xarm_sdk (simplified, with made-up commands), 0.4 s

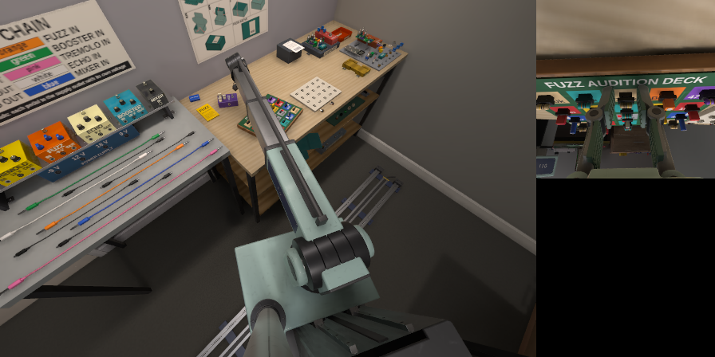R 858 -21 48, -37 -32 -87, 66 -75 0, 27. Base. Camera 18 152 790, 47 -13 -87, -27 -96 0
arm.set_servo_cartesian([858.3, -21.3, 48.5, 180.0, 29.4, 41.2])
arm.set_gripper_position(235)
base.move(0.0, 0.0, 0.0)

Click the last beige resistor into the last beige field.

arm.set_servo_cartesian([842.6, -35.1, 61.3, 179.9, 29.5, 41.1])
base.move(0.1, -0.2, 0.0)
